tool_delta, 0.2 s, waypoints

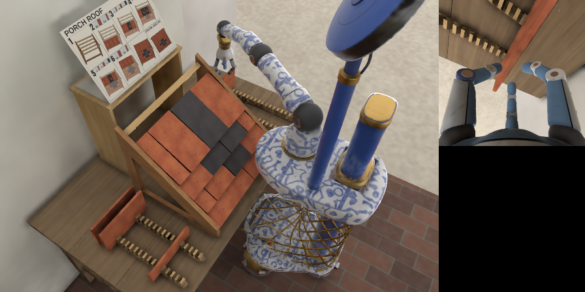R 12 1289 1561, 0 100 -1, -84 1 54, 40, tips 0 -28 146, 24 14 147, -24 14 147. Base. Camera 2173, -1 78 63, 100 1 0

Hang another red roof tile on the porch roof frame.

R499501504499500500499t500500500i500500500m500500500 B500499500
